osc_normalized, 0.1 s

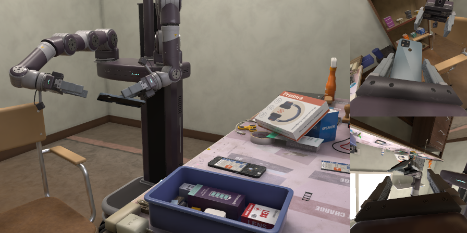R 508 106 178, -53 80 -26, -72 -59 -35, 94. L 439 239 161, 88 -38 -28, -47 -76 -45, 76. Camera 1339 1031 423, -81 -51 -28, -53 85 -1

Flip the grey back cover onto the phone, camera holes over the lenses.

[0.004, -0.004, 0.003, 0.000, 0.000, 0.000, -1.00, 0.003, 0.080, -0.007, 0.010, -0.020, 0.117, -0.53]
